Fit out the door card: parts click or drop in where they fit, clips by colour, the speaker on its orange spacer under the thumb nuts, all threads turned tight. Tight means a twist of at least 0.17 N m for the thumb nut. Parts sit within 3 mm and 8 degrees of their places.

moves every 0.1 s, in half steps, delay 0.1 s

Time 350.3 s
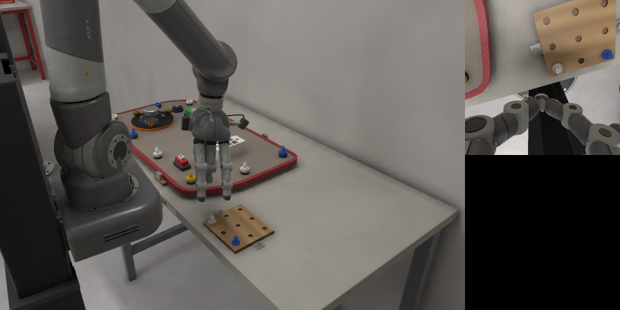C529 R474632463487598484534489407005t500484675i530599674m500513677r470598675e430495427

R454500568502464501500r500498501
R452500567502464501500
R452500567501464503500
R453500570501464503500
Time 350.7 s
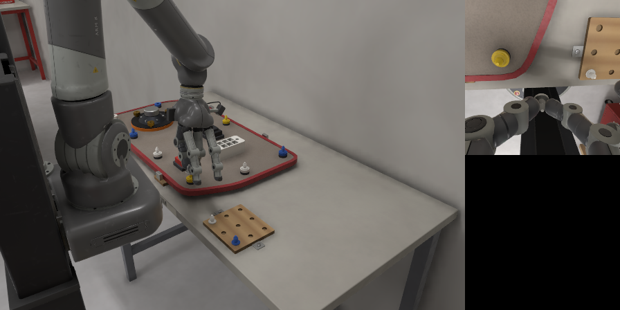C529 R464632478492598481559489420005t500484675i530595676m500513677r470595676e430496432

R453502570502464501500
R454500568502464501500
R454500568502464501500
R454500568502464501500
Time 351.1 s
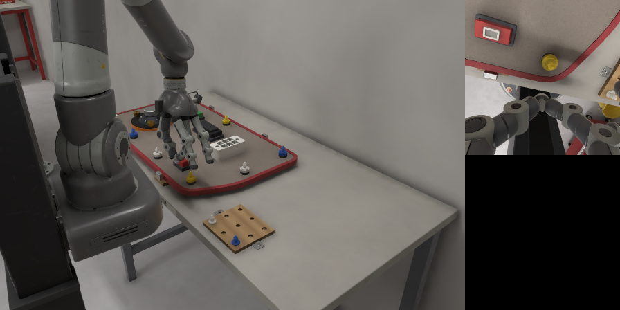C529 R454632494498598479579489440005t500484675i530595676m500513677r470595676e429496440

R454500568501464503500
R454500568501464503500
R455500567502464501500e483510541
R453500566502464501500
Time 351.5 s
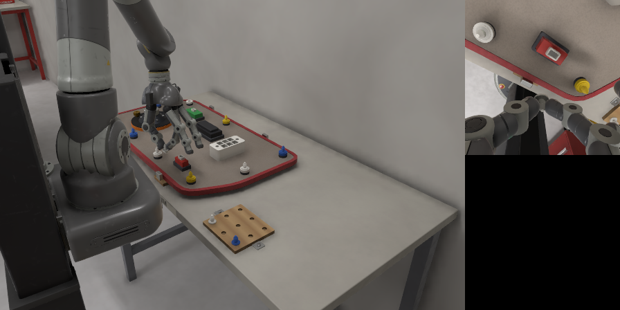C529 R444632509503598479593490465005t500484675i530595676m500513677r470595676e428498451

R452500567502464501500
R455500567502464501500
R455500567502464501500
R455500567502464501500
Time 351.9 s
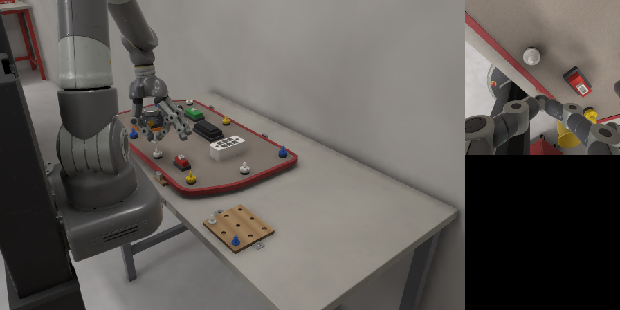C529 R434632525508598481599490492005t500484675i530595676m500513677r470595676e424501460

R455500567502464501500
R455500567502464501500
R455500567502464501500
R453500566500464500500
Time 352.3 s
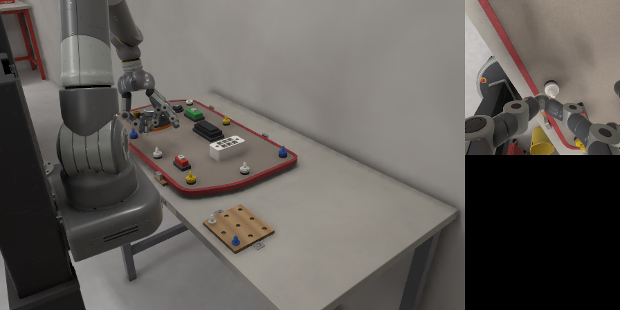C529 R424632540513598484597491521005t500484675i530595676m500513677r470595676e421506470

R455500567500464500500
R455500567502464501500
R455500567502464501500
R455500567502464501500
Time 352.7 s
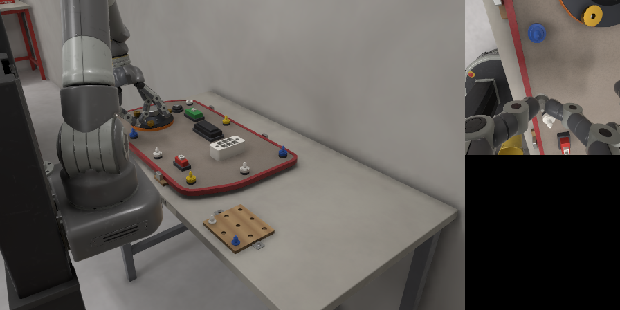C529 R414632555517598488588491547005t500484675i530595676m500513677r470595676e418511480

R455500567502464501500
R453500566502464501500
R453500566503464499500
R455500567503464499500
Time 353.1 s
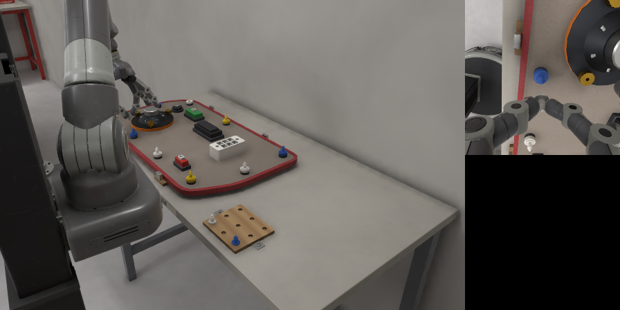C529 R403632570519598493571491570005t500484675i530595676m500513677r470595676e414519489

R455500567502464501500
R456500565502464501500
R458500566502464501500
R455502567502464501500
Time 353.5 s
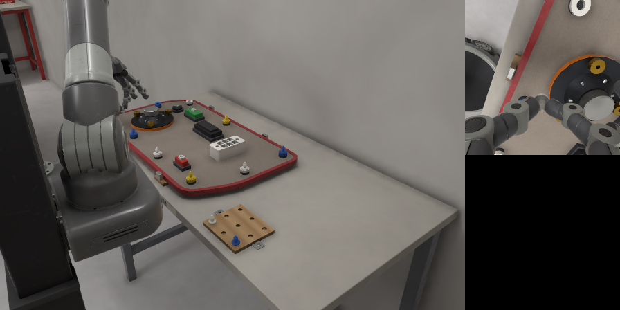C529 R393632586520598499548491587005t500484675i530595676m500513677r470595676e410528498

R455504567500464500500
R455510567501464498500
R456518565503464499500
R462530559502468501500
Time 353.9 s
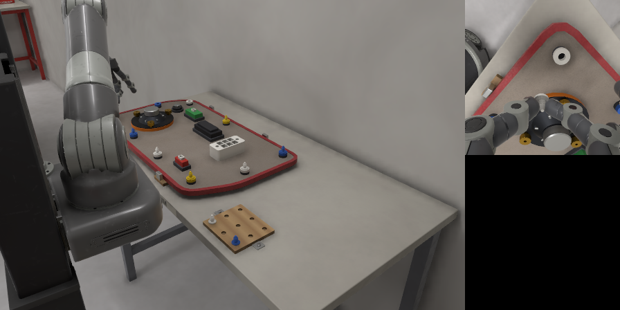C529 R383634601520598504522491597005t500484675i530595676m500513677r470595676e404541507

R467538550502474501500
R479540532502482501500
R491534516502492501500
R498520503
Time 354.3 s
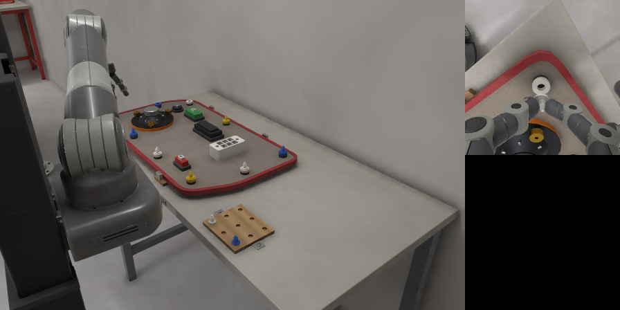C529 R377642610519598507505492600005t500484675i530595676m500513677r470595676e400557514

hold
R500498500502500501500
hold
R500500500t500512495i500501499m500482492r500501499
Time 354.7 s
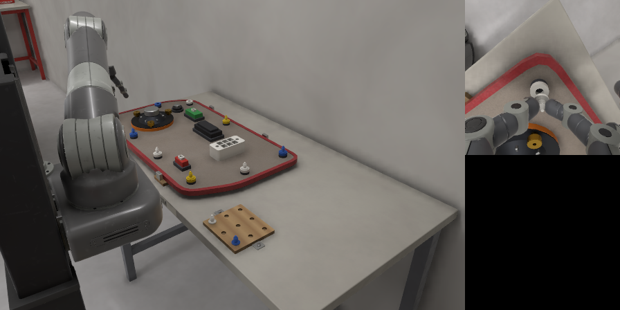C529 R377644611518598508504491599005t500484675i530595676m500513677r470595676e400558514

R500506500t500519491i500503499m500472485r500502499
R501510498501500503500t500521489i500502499m500468482r500501499
R501514498t500521490i500501500m500467482
R500514500t500521490i500498501r500499500
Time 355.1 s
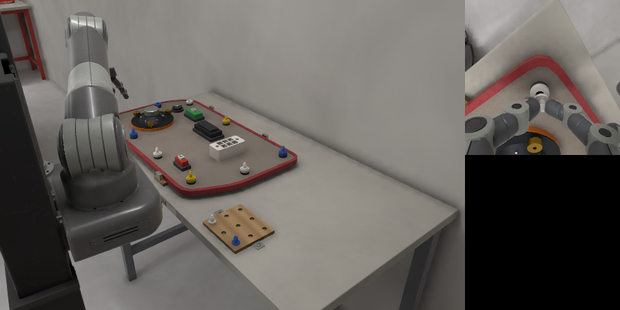C529 R377645610517598509505490599004t500485675i530597675m500512677r470596676e400558514

R500518500
R500518500r500499501
R502518501
R500524500
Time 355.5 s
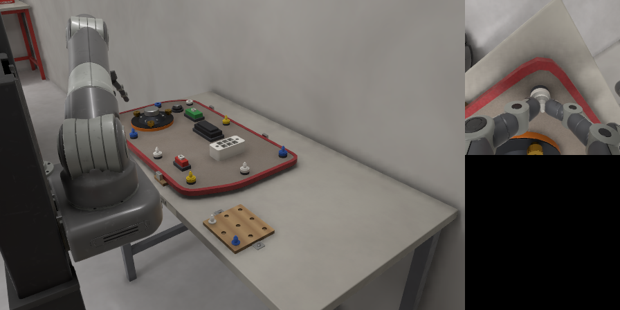C529 R377648610517598509504490599004t500485675i530595676m500512677r470595676e400559515

hold
R502520501
R502506501
R502492501
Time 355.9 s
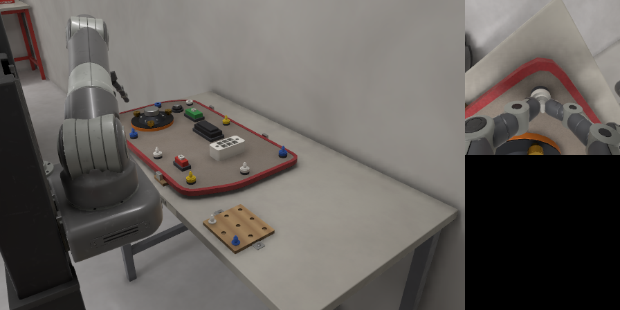C529 R377648610517598509505490599004t500485674i530595676m500512677r470595676e400559515

R502490501
hold
R500492500500500500500
hold
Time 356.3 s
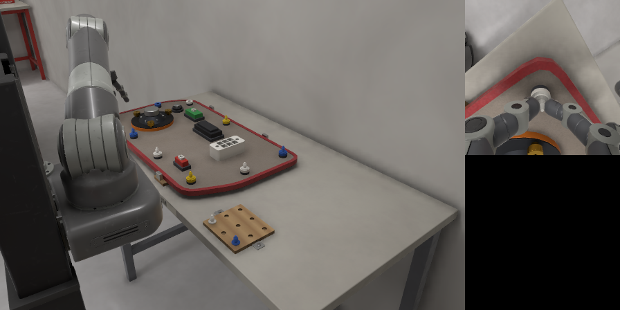C529 R377648610517598508504491599004t500485675i530595676m500512677r470595676e400558515

hold
R500496500t500517492m500475487
R500498500t500506498m500491497
Rt500499500m500501500
R500494500t500498500m500502500
R501484498t500497499m500503499
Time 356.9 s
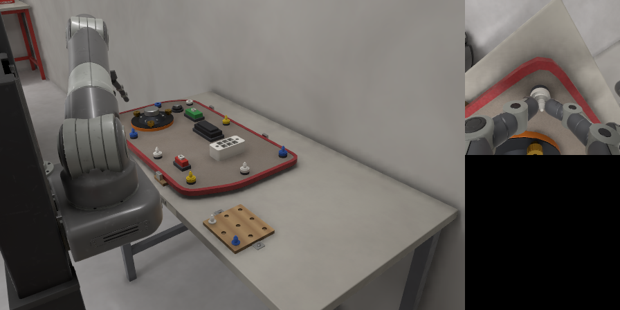C529 R377648610517598508504491599007t500482676i530595676m500513678r470595676e400559515

R503472495t500497499m500504499
R506464481t500495500i500514492m500507500r500515492
R508458466i500517491m500506501r500517491
R514452448i500517490r500517490
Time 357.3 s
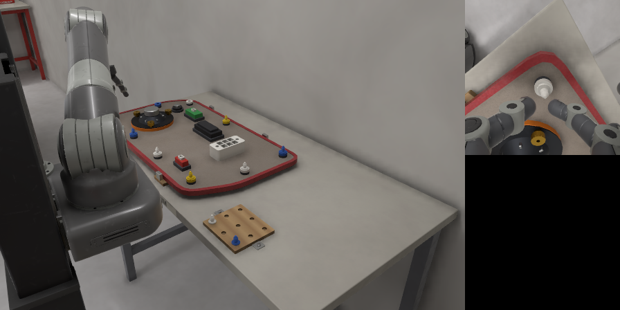C529 R378641608517598509504490599016t500479675i530602673m500518677r470602673e401554513

R517452434t500498501i500516489m500502501r500515489
R519454426i500512491r500513490
R519458426i500509492m500501500r500510492
R517468434i500505496r500506495
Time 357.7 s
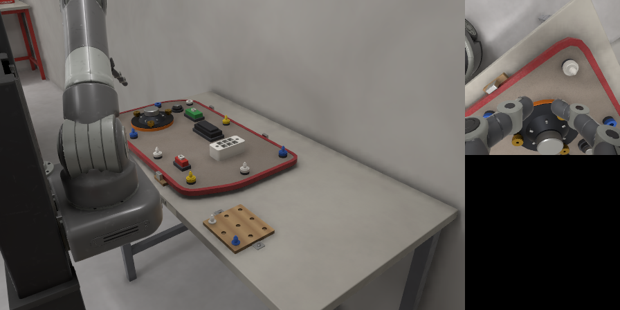C529 R381631593517598509504490599021t500476676i530621660m500521678r470621660e406534502

R514480443i500504496
R511496460
R508508474
Ri500505496
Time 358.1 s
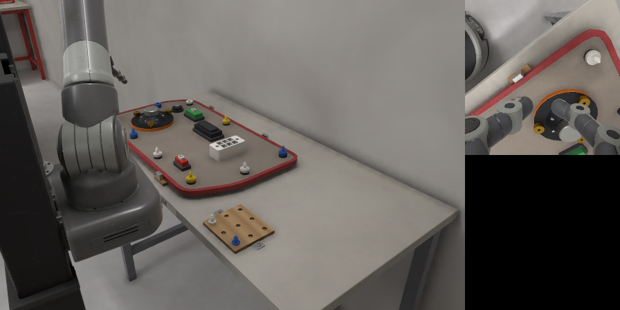C529 R384628582517598509504490599022t500476676i530621660m500521678r470624657e410523493

R499502497i500503497
Ri500503497
Ri500501499
hold
B500500496
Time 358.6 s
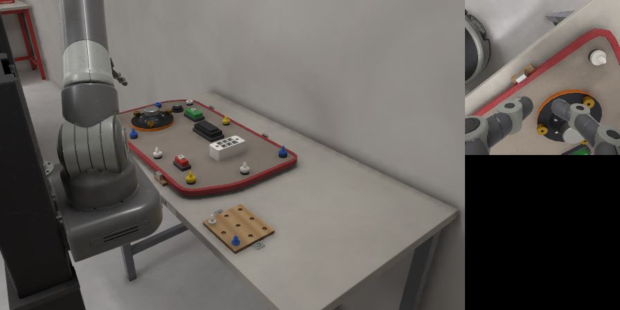C529 R384628581517598509504491599022t500476676i530625657m500521678r470624657e410522492

B500500488
R503500499 B500500479
B500500470
R503500499 B500500463
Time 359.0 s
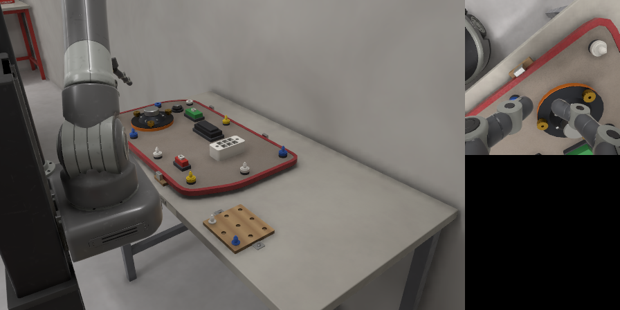C529 R390628582517598508508491599022t500476676i530625657m500521678r470624657e413522492

R503500499 B500500456
B500500449
R503498499 B500500442
B500500436
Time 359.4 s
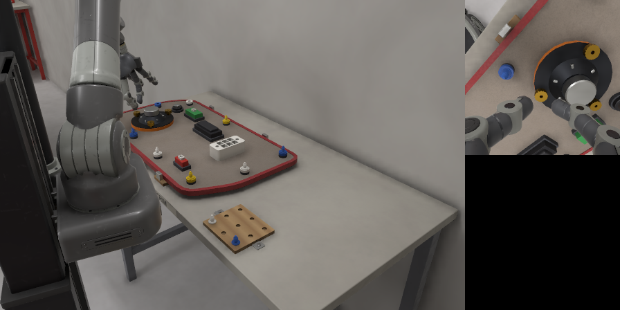C529 R412629584518598505521491597022t500476676i530625657m500521678r470624657e423522492

B500500432
B500500428
R500500500 B500500424
B500500422
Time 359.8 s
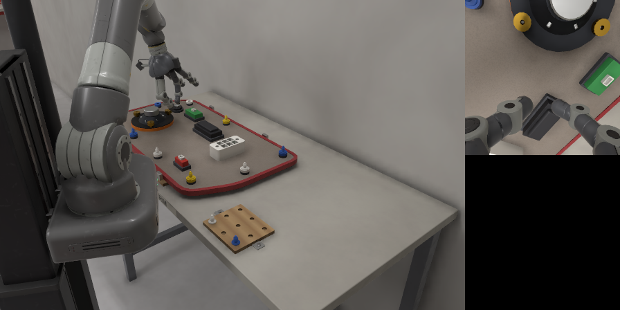C529 R447628580519598501541491591022t500476676i530625657m500521678r470624657e438522488

B500500421
B500500420
B500500420
B500500422
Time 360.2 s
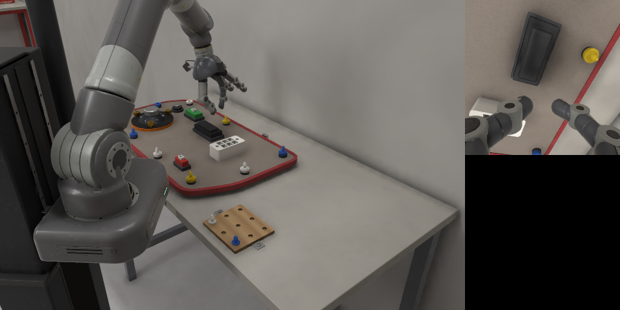C529 R485628567519598497562491578022t500476676i530625657m500521678r470624657e454522479

B500500424
B500500426
B500500430
B500500435
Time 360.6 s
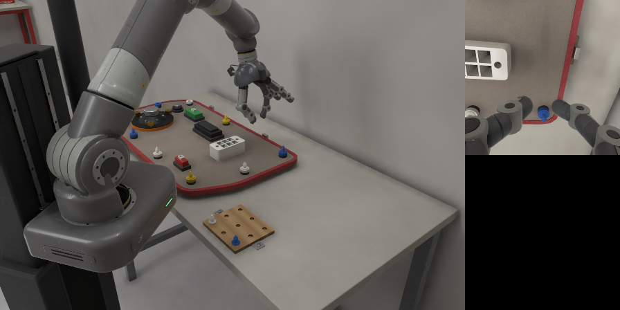C529 R518628545517598493579491561022t500476676i530625657m500521678r470624657e467522468

B500500441
B500500447
B500500454
B500500461
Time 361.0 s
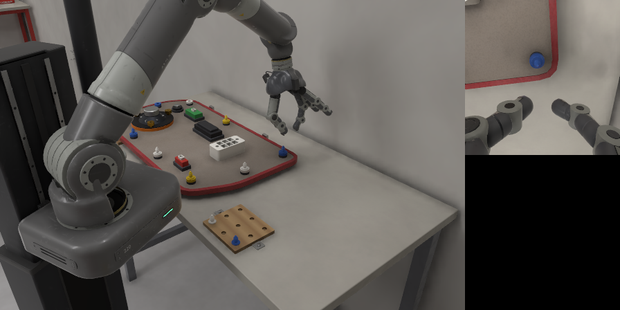C529 R540628523515598490589491545022t500476676i530625657m500521678r470624657e475522457

B500500468
R499500502 B500500476
B500500485
R496498502 B500500494
